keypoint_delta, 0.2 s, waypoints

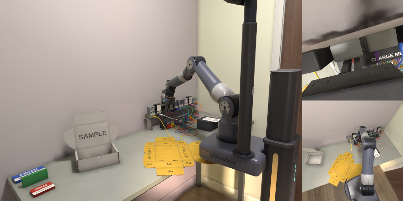R 104 433 1642, -17 97 17, 71 0 71, 10. Base. Camera 549, -1 20 98, 100 4 0

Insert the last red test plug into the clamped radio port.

R501500499507500506493500492 B500500500
